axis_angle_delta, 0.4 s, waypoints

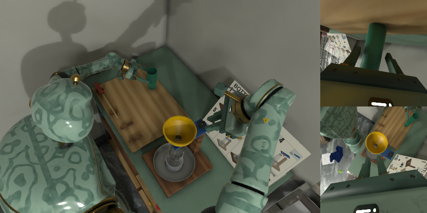R 466 -172 1271, -22 44 -87, 73 66 16, 20. L 589 398 890, 68 -60 -42, 66 75 0, 72. Base. Camera 132 -391 1845, 34 49 -80, 84 -54 2

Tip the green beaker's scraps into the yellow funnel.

right position: 0.0 0.0 0.0
left position: 1.5 -1.3 -0.9; rotation: -0.45 -0.87 -0.20 0.3
base: 0.0 0.0 0.0
